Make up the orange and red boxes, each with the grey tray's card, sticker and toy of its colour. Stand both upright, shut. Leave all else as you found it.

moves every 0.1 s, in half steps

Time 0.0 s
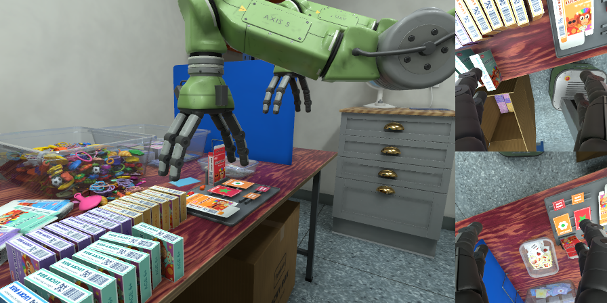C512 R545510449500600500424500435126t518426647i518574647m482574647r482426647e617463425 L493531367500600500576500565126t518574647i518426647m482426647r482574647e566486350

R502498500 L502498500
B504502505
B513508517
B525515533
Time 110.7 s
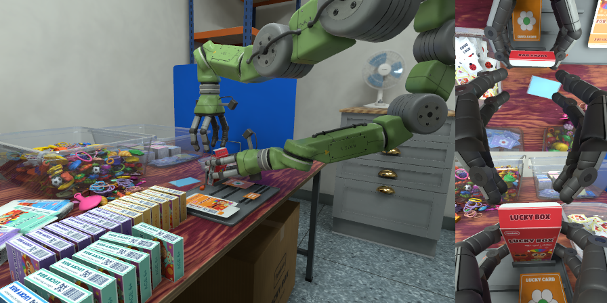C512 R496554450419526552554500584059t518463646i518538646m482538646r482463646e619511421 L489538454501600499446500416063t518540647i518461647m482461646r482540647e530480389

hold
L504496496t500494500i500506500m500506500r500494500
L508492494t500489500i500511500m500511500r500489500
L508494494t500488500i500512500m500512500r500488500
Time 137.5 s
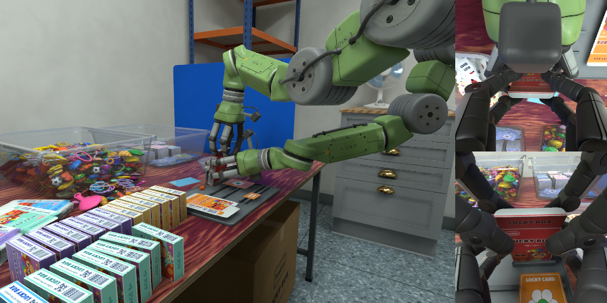C512 R496554450419526552554500584059t518463646i518538646m482538646r482463646e619511421 L501542447486599508446500416024t518520647i518480647m482480646r482520646e544493374

Lm500499500
L502494498
L502486496
L502478498e500500500
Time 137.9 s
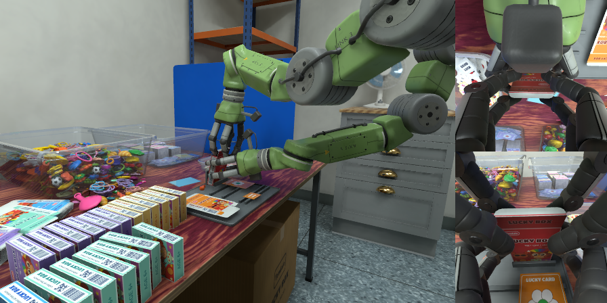C512 R496554450419526552554500584059t518463646i518538646m482538646r482463646e619511421 L501541447486599508446500416025t518520647i518480647m482479646r482520646e544493374

L502476498e498498502
L504478496e500496500
L506482496e502496498
L508490494e502500496
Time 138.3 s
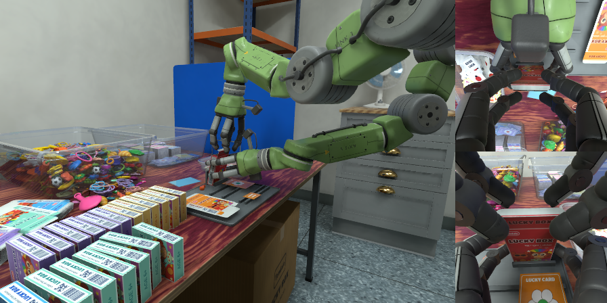C512 R496554450419526552554500584059t518463646i518538646m482538646r482463646e619511421 L501537446486599509446500416025t518520647i518480647m482479646r482520646e544492374

L510496494e504502494
L508500494e504502496
L504502496e502502496
L502502498e500502500
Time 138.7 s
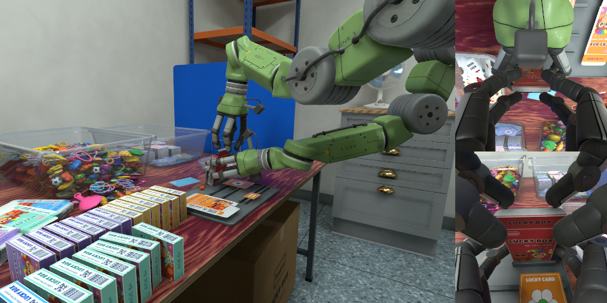C512 R496554450419526552554500584059t518463646i518538646m482538646r482463646e619511421 L503537445486599509446500416025t518520647i518480647m482479646r482520646e544493373

hold
hold
hold
hold
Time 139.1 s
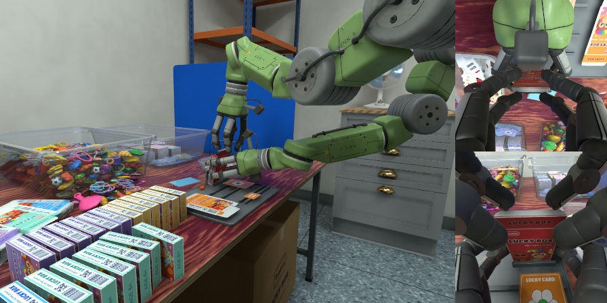C512 R496554450419526552554500584059t518463646i518538646m482538646r482463646e619511421 L503537445486599508446500416025t518520647i518480647m482480646r482520646e544493373

hold
hold
hold
hold
